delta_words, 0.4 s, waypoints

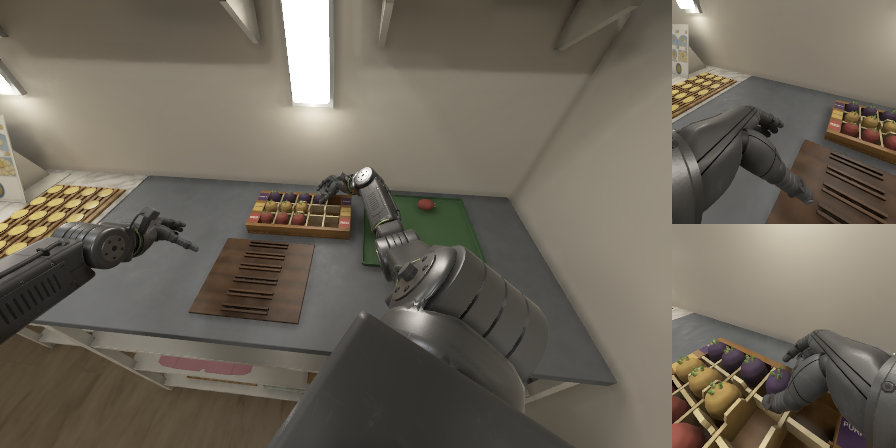R -54 550 690, -73 67 -11, -17 -3 98, 35, tips 13 7 104, 12 72 106, 6 37 61, -9 34 54, -18 33 48. L -347 439 394, 49 80 36, 66 -7 -75, 81, tips 13 10 103, 18 -89 104, 3 -90 105, -11 -90 102, -24 -88 86. Base. Head -54 45. Camera 1471, 0 71 70, 100 0 0

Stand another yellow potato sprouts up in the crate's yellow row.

R right 61 up 47 near 42 tipnear 4 cw 17 tipright 5 open 1t500500500i500500500m500500501r500500502l501500501 L right 0 B500500500
